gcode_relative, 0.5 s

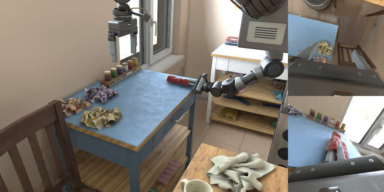R 484 -248 791, 100 -6 0, -5 -81 58, 8. L 468 426 1137, 0 0 -100, 0 100 0, 110. Base. Camera -41 1144 1385, 46 -78 -43, -86 -51 -1

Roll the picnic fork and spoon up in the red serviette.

T1 G91 G1 X0.9 Y-5.1 Z0.2 A19.7 B-1.1 C-0.3 S6.4
